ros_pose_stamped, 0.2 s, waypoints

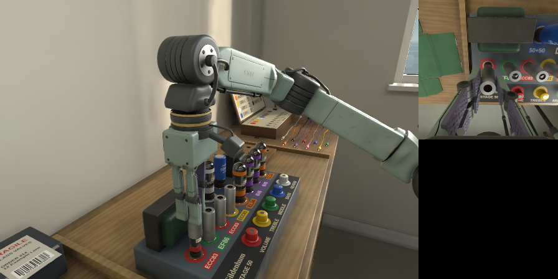R 637 331 173, 0 0 -100, 2 -100 0, 24. Base. Camera 423 665 432, 45 -83 -32, -88 -48 -1
pose: {position: {x: 0.6370, y: 0.3312, z: 0.1732}, orientation: {x: 1.000, y: 0.008, z: 0.000, w: 0.002}}
gripper: {position: 0.0241}
base: {forward: 0.0000, left: 0.0000, turn_left: 0.000}

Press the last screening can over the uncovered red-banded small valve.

pose: {position: {x: 0.6370, y: 0.3312, z: 0.1512}, orientation: {x: 1.000, y: 0.008, z: 0.000, w: 0.001}}
gripper: {position: 0.0000}
base: {forward: 0.0001, left: 0.0000, turn_left: 0.000}
